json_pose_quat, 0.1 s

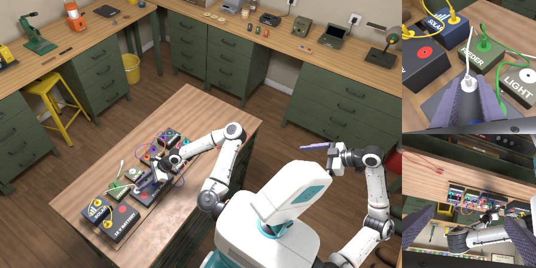R 381 21 381, -15 77 -61, -98 -19 0, 128. L 10 626 86, -60 45 -66, 59 80 1, 28. Base. Camera -377 -1 1325, 52 36 -77, 58 -82 1
{"right": {"position": [0.381, 0.021, 0.381], "rotation": [0.280, -0.693, 0.572, 0.338], "gripper": 0.128}, "left": {"position": [0.010, 0.626, 0.086], "rotation": [0.390, -0.283, -0.866, -0.131], "gripper": 0.028}, "base": [0.000, 0.000, 0.000]}

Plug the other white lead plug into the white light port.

{"right": {"position": [0.382, 0.021, 0.381]}, "left": {"position": [0.029, 0.618, 0.124], "rotation": [0.388, -0.260, -0.876, -0.117]}}
